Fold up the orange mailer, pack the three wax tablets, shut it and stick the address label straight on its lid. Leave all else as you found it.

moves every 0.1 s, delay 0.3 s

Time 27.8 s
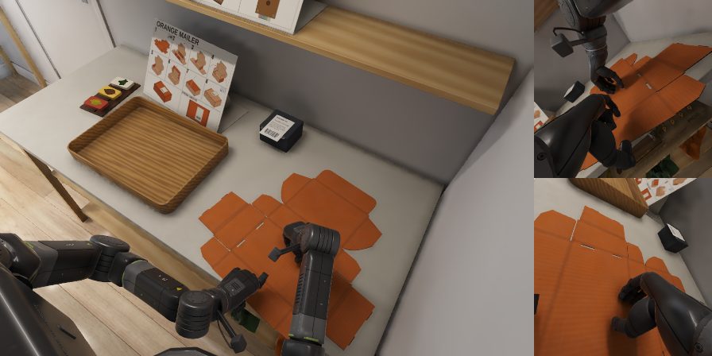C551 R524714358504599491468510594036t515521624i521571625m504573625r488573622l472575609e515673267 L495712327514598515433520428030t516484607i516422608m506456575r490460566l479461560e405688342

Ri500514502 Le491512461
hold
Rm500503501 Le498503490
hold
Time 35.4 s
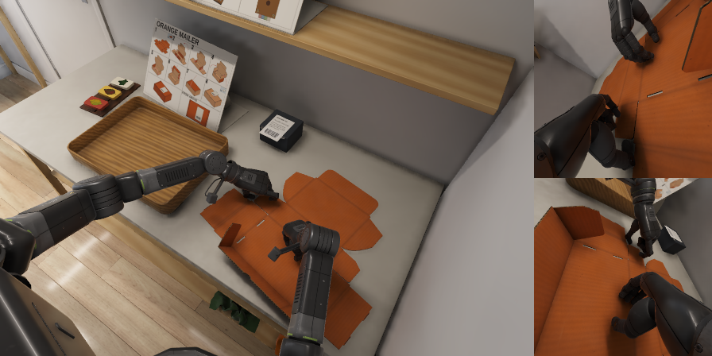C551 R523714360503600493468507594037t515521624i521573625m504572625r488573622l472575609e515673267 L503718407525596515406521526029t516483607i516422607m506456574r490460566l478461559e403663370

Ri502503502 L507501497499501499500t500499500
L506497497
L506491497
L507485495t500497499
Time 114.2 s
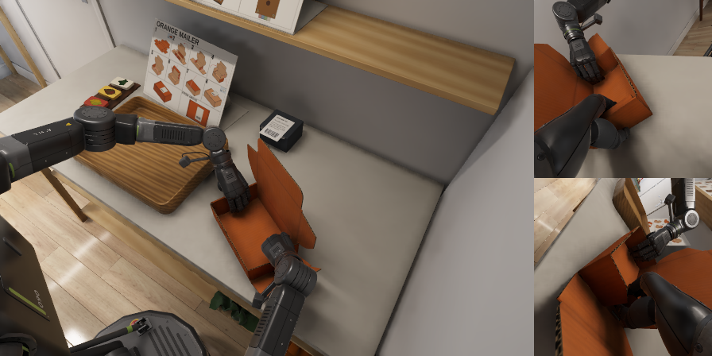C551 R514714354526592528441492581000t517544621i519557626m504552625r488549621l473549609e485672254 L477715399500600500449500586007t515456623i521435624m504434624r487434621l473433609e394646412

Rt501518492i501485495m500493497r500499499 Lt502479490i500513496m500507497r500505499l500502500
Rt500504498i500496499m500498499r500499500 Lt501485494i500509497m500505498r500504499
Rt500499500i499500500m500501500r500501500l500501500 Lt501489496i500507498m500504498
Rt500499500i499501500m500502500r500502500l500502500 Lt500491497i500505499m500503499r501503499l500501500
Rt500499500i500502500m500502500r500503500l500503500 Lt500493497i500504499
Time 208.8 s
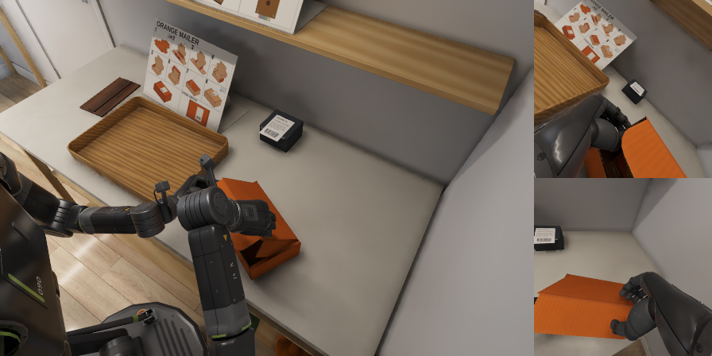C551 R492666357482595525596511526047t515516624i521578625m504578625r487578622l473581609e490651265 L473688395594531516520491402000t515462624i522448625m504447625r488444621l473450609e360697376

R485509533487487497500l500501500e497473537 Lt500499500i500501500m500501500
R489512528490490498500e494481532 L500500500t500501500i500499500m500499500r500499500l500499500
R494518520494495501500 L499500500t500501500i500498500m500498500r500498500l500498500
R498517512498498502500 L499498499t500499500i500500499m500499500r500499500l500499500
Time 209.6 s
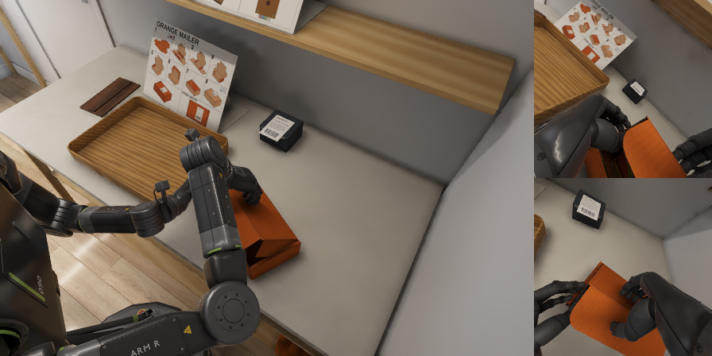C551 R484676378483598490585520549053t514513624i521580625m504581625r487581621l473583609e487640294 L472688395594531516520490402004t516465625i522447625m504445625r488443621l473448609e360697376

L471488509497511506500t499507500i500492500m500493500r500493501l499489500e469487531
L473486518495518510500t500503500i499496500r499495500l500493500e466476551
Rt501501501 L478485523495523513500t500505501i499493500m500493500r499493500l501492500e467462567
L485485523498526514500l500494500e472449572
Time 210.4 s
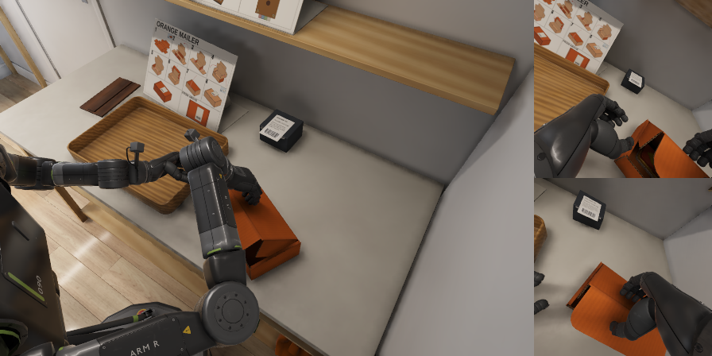C551 R484676378483598491585519549052t514513625i521580625m504581625r487581621l473583609e487641294 L456681403584550480485486402030t515476624i521431625m504431625r487429622l473430610e341681403

L511491518510528512500
L513492516509527512500t500504500i500496500m500496500r500497500l500497500
L515493514510526512500i500498500
L517495511511527510500t500503500i500497500m500497500r500496500l500497500
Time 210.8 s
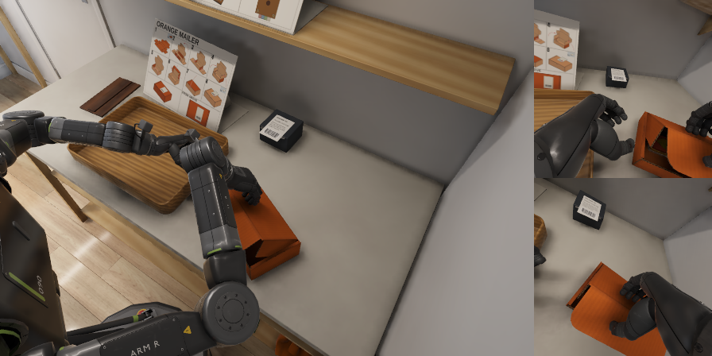C551 R484676378483598491585519549052t515513625i521580625m504581625r487581621l473583609e487641294 L457678409562567459450493414038t515480624i521427625m504427625r487426622l472424610e339658424

Rm500499500 L518496507512528506500
L519497506514527503500t500504500i500496500m500497500r500497500l500496500
L520498505515527502500r500498500
L522498504515527501500t500504500i500496500m500496500r500496500l500496500
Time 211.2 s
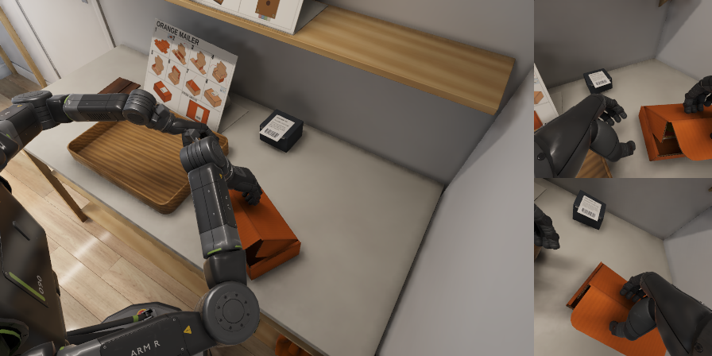C551 R484676378483598490585519549052t515513625i521580625m504581625r487581621l473583609e487641294 L463676415532581452422494438045t515483624i521423625m504423625r487422622l472421610e348648431

L524498503515528501500i500498500
L525498503516528501500t501504500i500497500m500496500r500496500l500497500
Rt500501499 L525498502516527501500
Rm500499500 L525498500515527501500t500504500i500496500m500496500r500496500l500496500
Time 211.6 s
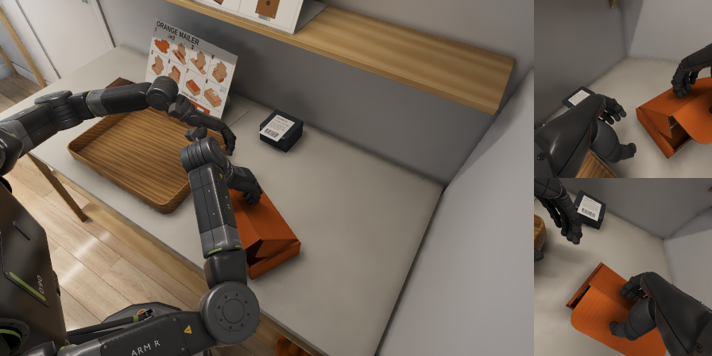C551 R484676378483598490585519549052t515513625i521580625m504581625r487581621l473583609e487641294 L471676418512591461404501473053t514487624i521419625m504419625r487419622l472416610e362649432

Rm500499501 L526499497514526500500t500503500
L529501493512525499500t500504500i500496500m500496500r500496500l500497499
L535504485510525499500t500504500i500496500m500497500r500497500l500498499
L538507480509525499500t500504500i500496500m500496500r500496500l500497499
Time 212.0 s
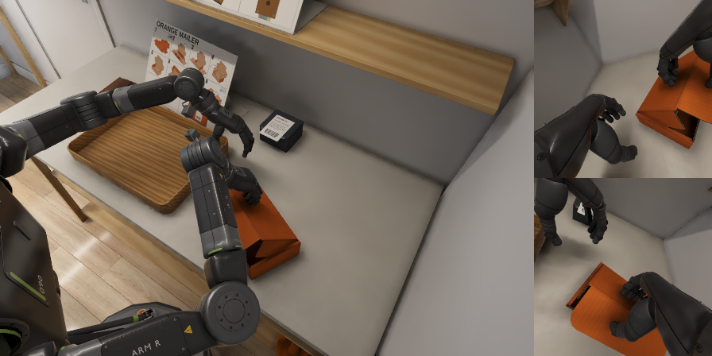C551 R484676378483598491585519549052t515513624i521580625m504580625r487581621l473583609e487641294 L481676420498598479401501512061t515491624i521416625m504415625r487415622l472412609e381647430

R500500498500500501500t500500501 L535511478509524498500t500504500i500496500m500496500r500496500l500496499
Rm501500500 L527517481508521498500t500504500i500496500m500496500r500496500
L516524487507516498500m500497500l500498499
L505532494505510499500
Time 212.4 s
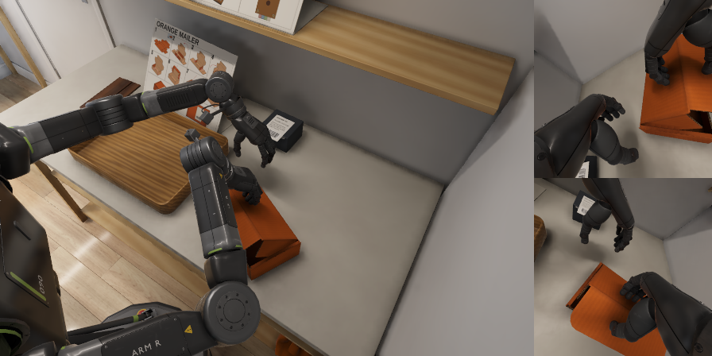C551 R484676378483598491585519549052t515514624i521580625m504580626r487581621l473583609e487641294 L496679415494600494412498547070t515495624i521411625m504411625r487410622l472408608e401645423

Rt499500500 L499538497502505499500
L497533498
R499500499m499500499 L498519498
L500505499
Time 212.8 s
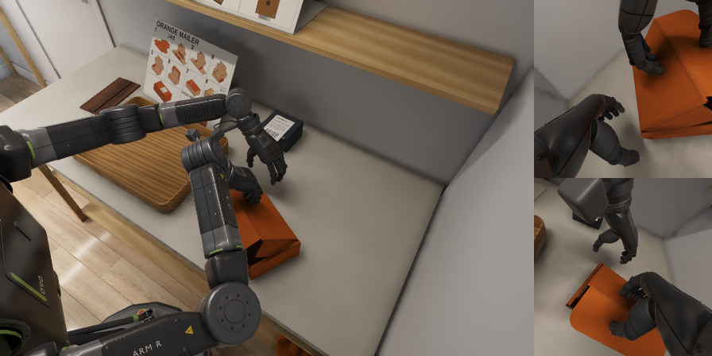C551 R484676378483598491585520549052t516514625i521580625m505580626r487581621l473583609e487641294 L502691410495600503423494564076t515499624i521408625m504407625r487407622l473408608e411645415

L499501499
hold
hold
L500498499
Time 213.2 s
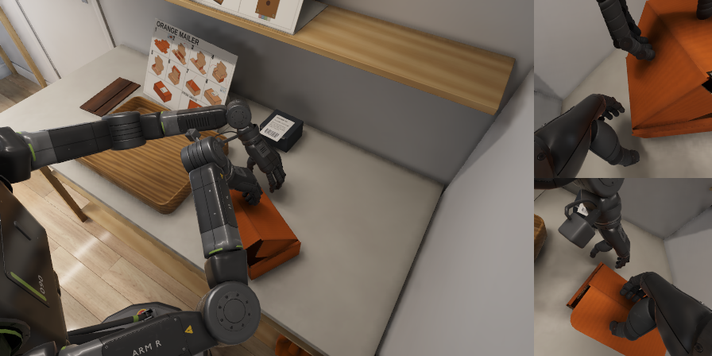C551 R484676378482598490585520549052t515514625i521580625m504581625r487581621l473583609e487641294 L501698410496600503423495564076t515499624i521408625m504407625r487407622l473409608e411649414

L497502496
L492510492
R499501499501500498500t499496499i500503500m500503500r500503500l500503500 L489513491501500500500e489508504
R499505498503500494500t499495499 L493507494
R499509497505500491500t499493499i500505500m500504500r500505500l500504500
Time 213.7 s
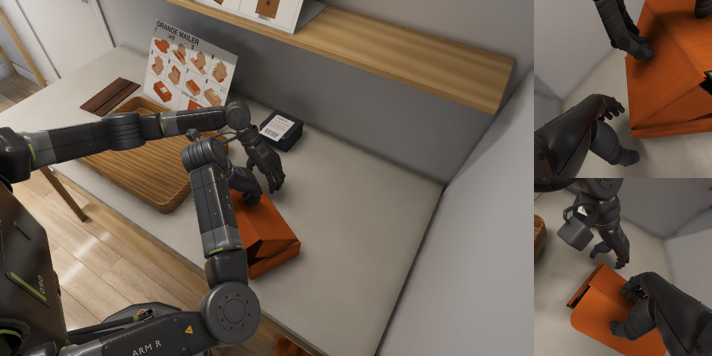C551 R484676378482598490585520549052t515514625i521580625m504581625r487581621l473583609e487641294 L501699410496600503423495564076t515499624i521408625m504407625r487407622l473409608e410650414

R499511497506500490500t500494500m500503500l500501500
R501512498506500491500t500494500i500504500m500504500r500504500l500503500
R503514500503500494500t500494500i500504500m500504500r500504500l500501500
R507514503502500497500t500495500i500504500m500504500l500502500
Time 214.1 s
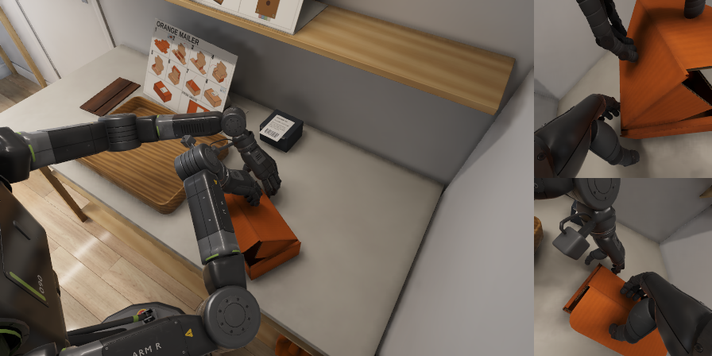C551 R484679378491599495586510550061t515508624i521584625m504584625r487585622l473587609e487642292 L498703408496600504423495564077t515499624i521407625m504407625r487407622l473409608e407652415

R510514505t499496500i500504500m500504500r500503500l500504499
R511515505501500498500i500502500
R509516503502500496500t500502501
R505515501504500493500t500505501e499506496
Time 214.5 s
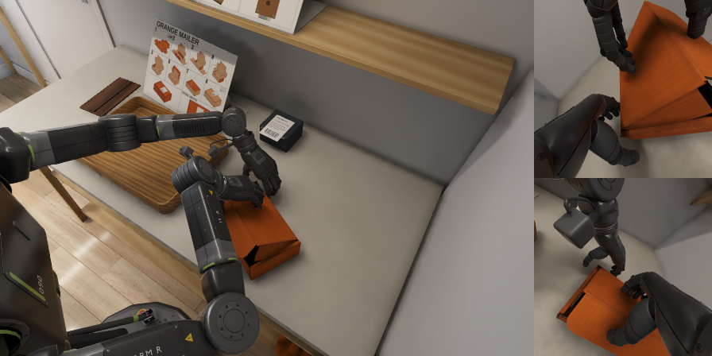C551 R486684379498600500587502550075t515499624i521589625m504589625r487589622l473590609e486646290 L498702408496600504423495564077t515499624i521407625m504407625r487407622l473409608e407652415

R500514498505501491500t500507501
R495511495504501492500i500502500m500502500r500503500l499503499
R491507493501500499500t501509501
R491504493497500507500t501506501i500505500m500504500r500505500l500505498 Li502501500
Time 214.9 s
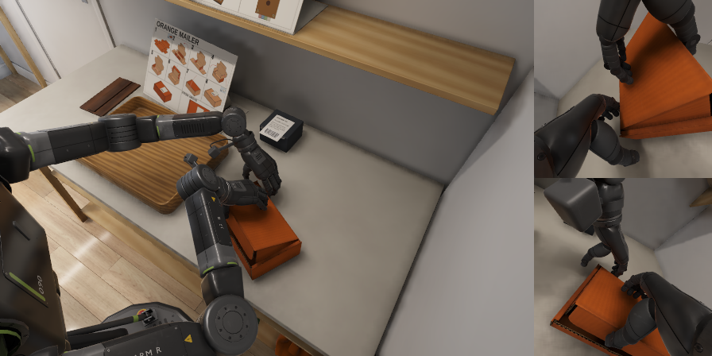C551 R489690380504600502586495550082t514494623i521590625m504591625r487591622l473592608e486648290 L498702408496600504423495564077t515499624i520407625m504407625r487407622l473409608e407652415

R492506494493500513500t501505502m501502501
R493511495491500515500i500502500m501500501l500502499 Li502501500
R496516497493500512500t500499500
R498514499496500507500t500498499m500496501
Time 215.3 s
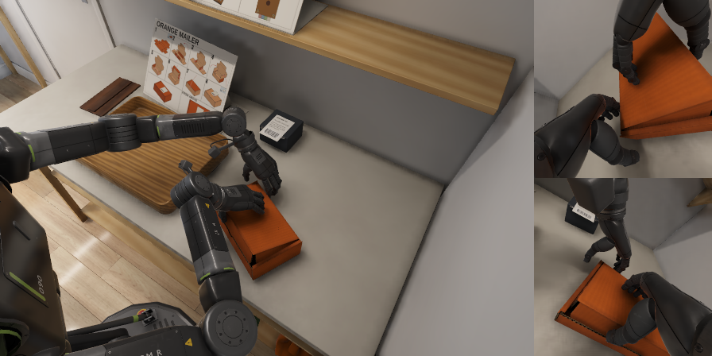C551 R486693378502600502587497550082t515500624i521596625m504598624r487595622l472596607e485650288 L498702408496600504423495564077t515499624i520407625m504407625r487407622l473409608e407652415

Rt500497499
Rm500497502 Li501499501
R498509497
Ri500500501m500496503
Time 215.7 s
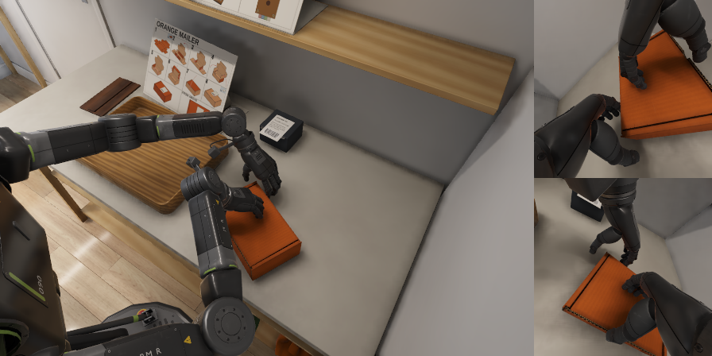C551 R484696378491599495586511549083t515499625i521596625m504598624r487596622l472597606e484651290 L498702408496600504423495564077t515499624i521408625m504407625r487407622l473409608e407652415

hold
hold
R500496496498497503500t500501500i500502500m500498501r500497500l500499501 L504477502i500502499
R502484495499495503500t500506501i500499500r500495500l500496502e508489495 L507456504500499500500t500499500i500500499m500502500r500501500l500498499
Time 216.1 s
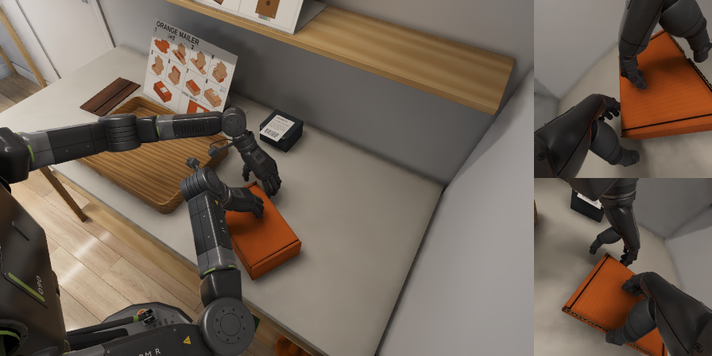C551 R485696378492600495586510550083t515498624i521595626m504597625r487596622l472597606e484651290 L498702408496600504423495564077t515499624i522406626m504407625r487407622l473409608e407652415

R505478495500493502500t500510501i500496500m500496500 L504449506499495497500t500498500i499498500m500501500
R505480494500492501500t500509501 L496460507497490495500t500493500i499501500m500503500r500504500l499500500
R505486493500492500500t500498499i500502499m500499499r500498500l500498501 L486469514496487492500t500498500i500504500r500502500
R506490494500492500500t500499499i500498499m500495499r500495500l500495501 L478477521495485490500t500496500i500504500m500505500r500505500l499502500
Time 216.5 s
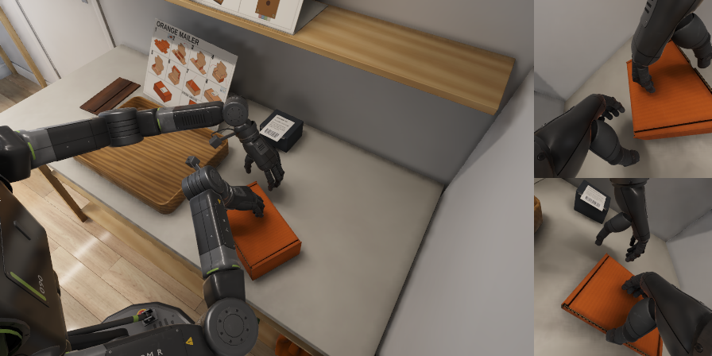C551 R485692377490599494584511554079t515501625i521595626m504595626r487592622l472594607e485649289 L500691409497600503422495563076t515499624i522407625m504408625r487407622l473409609e409648416

R507491494500491500500i500492499m500495500 L473482527495484489500i500505500
R507492493500491500500t500503500i500489500m500493500r500495500l500495501 L472485529494484489500i500501500m500501500r500505500l500502500e451505519
R507493491500491500500t500504500i500495500m500495500r500495500l500496500 L475490526494484490500t500493500i500504500m500501500r500504500l499500499
R508494490499492501500t500504500i500495500m500495500r500495500l500494500 L479494522495483490500t500496500i500504500m500505500r500504500l499498499
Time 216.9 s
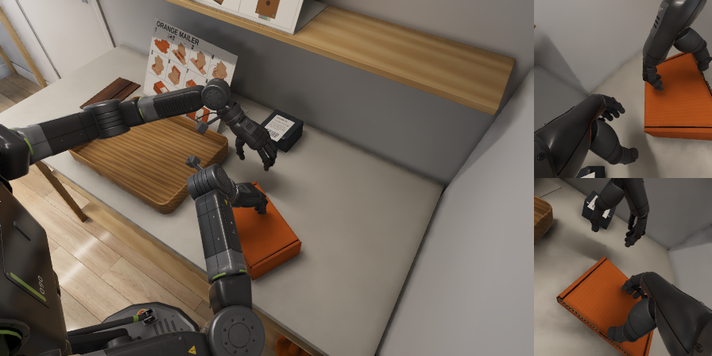C551 R488687375491599493577511563072t515504625i521592625m504591625r487588622l473589609e488646285 L495680416509600498412509547068t515494624i521410625m504412625r487412622l473413610e398648423

R509494490500492501500t500504500i500495500m500495500r500495500 L486497517499480489500t500496500i500505500l499497498
R509494489500491500500t500506500m500495500r500495500l500495500 L491499514502476488500t500497500i500505500m500505500r500504500l499497498
R508495488500491500500t500504500i500495500m500495500r500495500 L496501511504474488500i500505500m500504500l499497498
R509495488500491500500t500506500i500495500m500495500r500495500l500495500 L500501512505473488500t500497500i500502500m500501500r500504500l499502498
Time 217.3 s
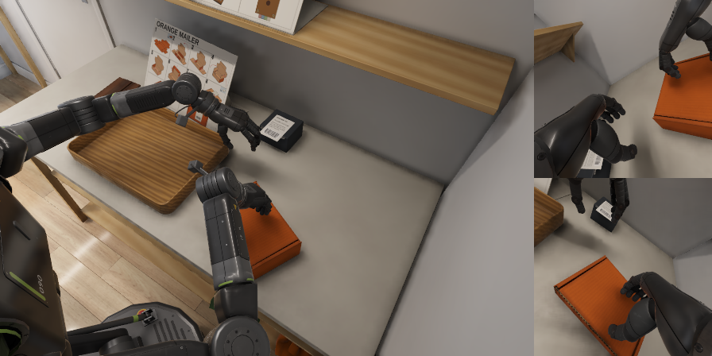C551 R491685372491599491568513572060t515509625i521582625m504584625r487582622l473583609e491644280 L485676427525597495406526523059t515489624i521415625m504416625r487417622l473418611e378651430

R509496487500491500500i500495500m500495500r500495500 L505501513505474488500t500499500i500502500m500502500l499496499
R510496487500491500500t500506500i500495500m500495500r500495500l500495500 L509502514504473488500t500499500m500501500r500503500l499499498
R510497486500492500500i501495500m500495500r500496500l500496500 L512504516504472488500t500494500i500504500m500502500l500503499
R510497485500492500500t500504500i501495500m500495500r500495500l500495500 L515505516505472488500t500496500i500505500m500504500r500503500l500502499
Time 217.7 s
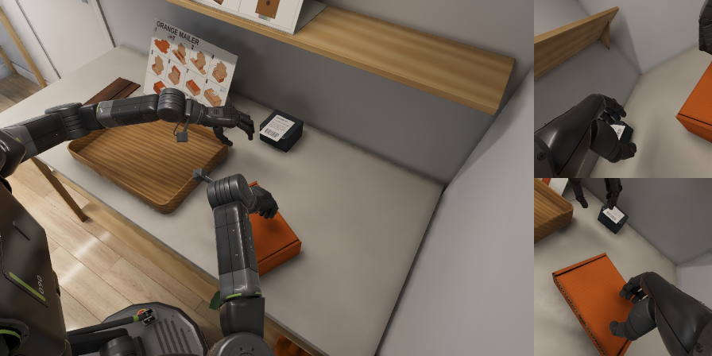C551 R495683367493599490558512581047t515515625i520576625m504578625r487576622l473577609e493643274 L485676433540591513410541490051t515486624i521419625m504420625r487421622l473419611e367655429

R510498484500491500500t500505500i500496500m500495500r500496500l500496500 L518508517505472488500t500499500i500501500m500501500l500504500
R511498483500491501500t500505500i500495500m500495500r500495500l500495500 L521510517505472488500t500496500i500503500m500502500r500503500l500505500
R510499483500491501500t500505500i500496500m500495500r500496500l500496500 L523512516505473489500t500499500m500502500l500502500
R510499483500492500500t500505500i500497500m500496500 L524513513505475490500t500498500i500502500m500501500l500503500
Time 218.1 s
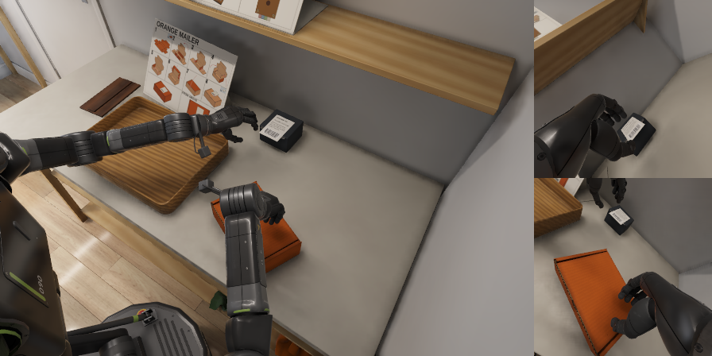C551 R500682362494599489547513587036t515520625i521570625m504571625r487570622l473572609e494642268 L491678441546581535429558460044t515482624i521424625m504423625r487424622l473419609e373671418

R506499489t500503500i499500500m500500501 L517508507503483493500t500493499i500504500m500503500
R502498496500498500500t500505499i500497500m500499500 L508504501502492497500t499500500i500501500m499500500
Rt500502500i500499500m500499500 Lt500495499i500504499m500502499
Rt500505499i500498499m500498499 Lt500502500i500500499m500502500
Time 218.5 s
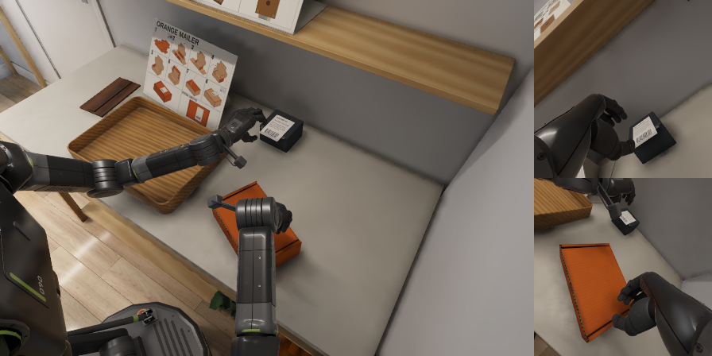C551 R504682355495599488536513592025t515526625i521565625m504566625r487566622l473568609e495641261 L500682449542572556456570443040t515480624i521426625m504424625r487426622l473423609e390682399

Rt500501500i500501500m500499500 L500500500i500499500
hold
Rt500499500
hold
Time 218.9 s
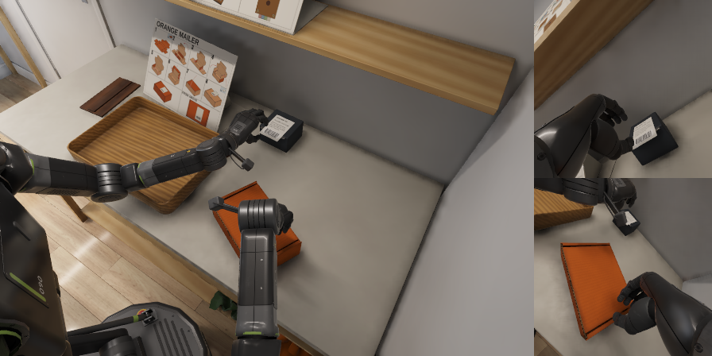C551 R504682355495599488535513593019t515530624i521563625m504565625r487565622l473567609e495641260 L501683449541570558459571443034t515477624i521429625m504427625r487426622l473425609e394682395

Li500501500
L500509503i500501500r500503500l500503500
L503527508501499498500t500495500i500502500m500501500
L505537512503499498500t500499500m500502500l500501500
L507531512503500498500i500501500m500501500r500503500l500503500
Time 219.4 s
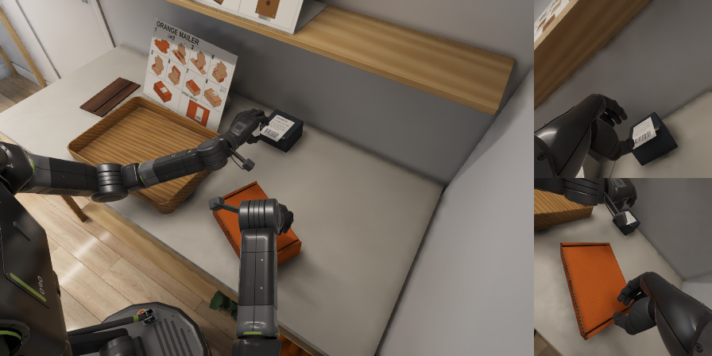C551 R504682355495599488535513593020t515529624i521565625m504565625r487565622l473567609e495641260 L501683449541570558459571443036t515478624i521427625m504427625r487426622l473425609e394682395

L507520512503500498500t500497500i500503500m500502500r500505500l500505500
L507512512502500498500t500499500i500502500m500502500r500502500l500501500
L508505513502500498500t500496500i500504500m500505500r500505500l500505500
L508502513502500498500t500497500i500504500m500505500
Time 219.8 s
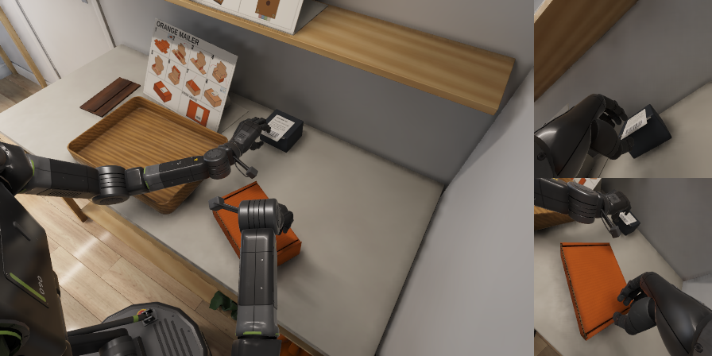C551 R504682355495599488535513593020t515529624i521565625m504565625r487565622l473567609e495641260 L503695454542568561461573444033t515477624i521429625m504429625r487430622l473427609e396682393

L506500509i500504500m500505500
L503499504t500497500i500504500m500504500
Li500501500m500501500
Lt500493498i500503499m500501499
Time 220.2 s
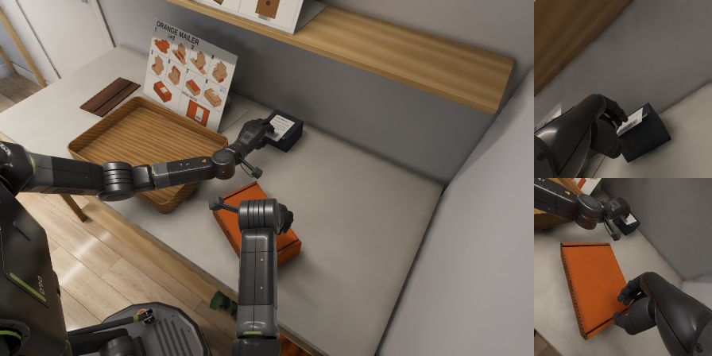C551 R504682355495599488535513593020t515529624i521565625m504565625r487565622l473567609e495641260 L507699459543565563463576447025t515473624i521433625m504433625r487435622l473433609e401679394

Lt500497500i500504500m500504500r500505500l500506500
Lt500497500
Lt500499501i500503500r500505500l500506500
Lt500498501i500504500m500505500r500506500l500506500
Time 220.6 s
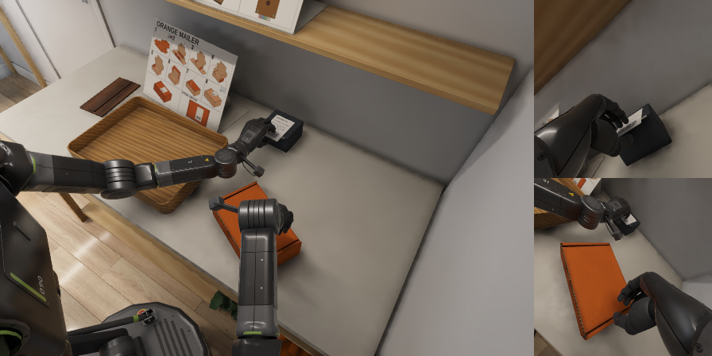C551 R504682355495599488535513593020t515529624i521565625m504565625r487565622l473567609e495641260 L508699460544564563463576447018t515469624i521436625m504436625r487436622l473434609e402677395

Lt500497500i500504500m500505500r500505500l500506500
Lt500496500i500504500m500505500r500506500l500505500
Lt500495500i500505500m500505500
Lt500497500m500500499
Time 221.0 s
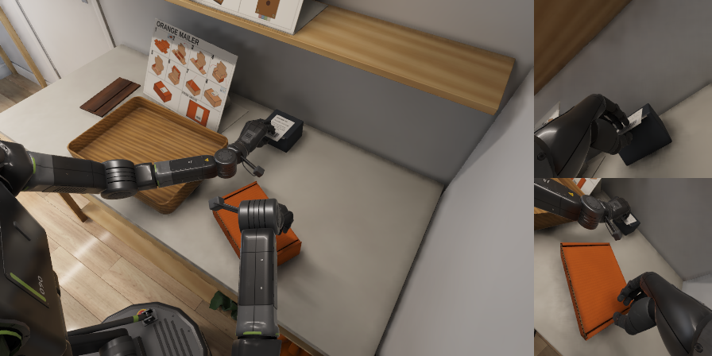C551 R504682355495599488535513593020t515529624i521565625m504565625r487565622l473567609e495641260 L508699460543565563463576447011t515466624i521441625m504441625r487443622l472442610e402677395

Lt500501500i500505500m500500499
Lt500495498i500501499m500503499r500503500l500502500
Lt501489497i500503498m500504499r501502499
Lt501485496i500504498m500504499r501502499
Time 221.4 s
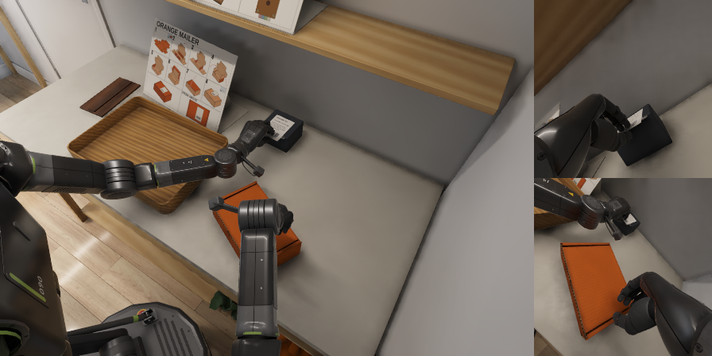C551 R504682355495599488535513593020t515529624i521565625m504565625r487565622l473567609e495641260 L508699460544564563464577447005t515464625i521446626m504444626r487448622l472447610e402677395

L499496500501500499500r501503499
L499490500503500498500t501489496i499505498m501505498l500501500
L499482499505500496500t501491497i499507498m501506498r500504498
L498474497507500494500r501505498l500501500
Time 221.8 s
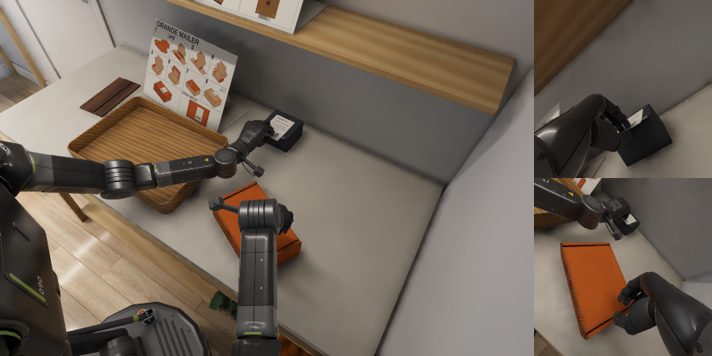C551 R504682355495599488535513593020t515529624i521565625m504565625r487565622l473567609e495641260 L508698460544564563464577447002t515463624i521446625m504445626r487448622l472448610e402677395

L496466495509500493500t501493498i500506498m500505498r500501499
L493461493509500494500
L490458486507501495500e486505506
Re501496501 L485461479505503496500
